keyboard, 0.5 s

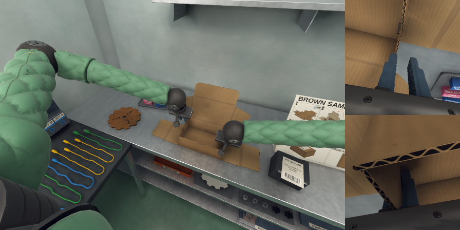R 276 630 450, 15 91 38, -92 0 39, 3. L 56 545 550, 21 91 36, -91 5 42, 18. Base. Camera 655, 0 69 73, 100 0 0

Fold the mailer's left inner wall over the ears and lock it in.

R> a1 x3 L> a84 f6 w39 k12 e5 l10 x9 B 0 0 -0.1
